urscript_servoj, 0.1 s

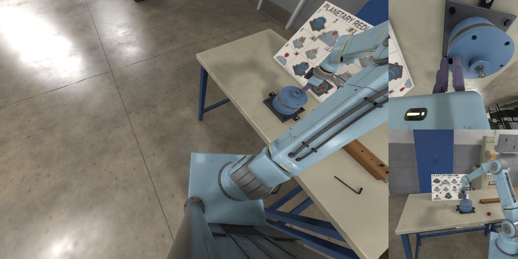R joints 49 28 16 100 -26 63 -100, 462 -301 961, 0 0 -100, -81 59 0, 9. Torso joints 462. Camera 1 188 1428, 43 3 -90, 6 -100 0
servoj([0.8465, 0.4891, 0.2805, 1.7381, -0.4548, 1.0961, -1.7413])
rq_move(224)
set_torso([0.462])

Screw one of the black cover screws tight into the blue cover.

servoj([0.7594, 0.4812, 0.1643, 1.7362, -0.3819, 1.0893, -1.3179])
rq_move(253)
